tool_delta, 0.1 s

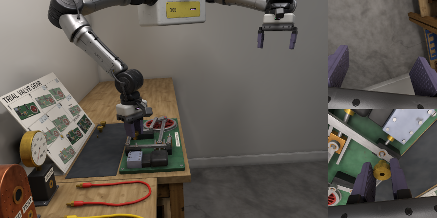R -121 353 857, 0 100 0, -70 0 -71, 25. L 389 106 982, -11 99 -11, -84 -3 54, 94. Base. Camera 450, -2 31 95, 100 6 0

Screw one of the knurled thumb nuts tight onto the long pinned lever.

R502500503500500500475 L500500500 B500500500
